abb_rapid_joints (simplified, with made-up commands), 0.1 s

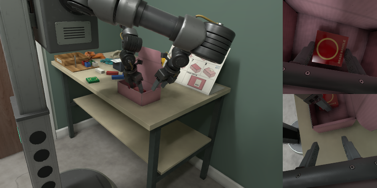R joints 65 45 -87 109 -56 -1 50, 439 -162 122, -6 53 -85, 99 12 0, 56. L joints 79 -9 -125 98 -67 -32 27, 428 12 42, 33 5 -94, 12 -99 -1, 70. Torso joints 840. Base. Camera -177 -891 521, 52 74 -42, 83 -56 3
T_ROB_R: MoveAbsJ [65.4,45.2,-86.7,108.9,-56.2,-0.9,50.0], v10, fine, tool0;
T_ROB_R: g_MoveTo 55.5;
T_ROB_L: MoveAbsJ [79.3,-9.5,-125.2,97.7,-67.5,-32.5,26.7], v10, fine, tool0;
T_ROB_L: g_MoveTo 70.5;
Set_torso [839.7];
Set_base [0.0,0.0,0.0];

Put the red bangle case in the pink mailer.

T_ROB_R: MoveAbsJ [65.3,45.2,-86.7,108.8,-56.1,-0.9,49.9], v10, fine, tool0;
T_ROB_L: MoveAbsJ [75.5,-8.4,-124.5,94.5,-67.0,-35.2,22.9], v200, fine, tool0;
T_ROB_L: g_MoveTo 65.9;
Set_base [0.1,0.0,0.0];
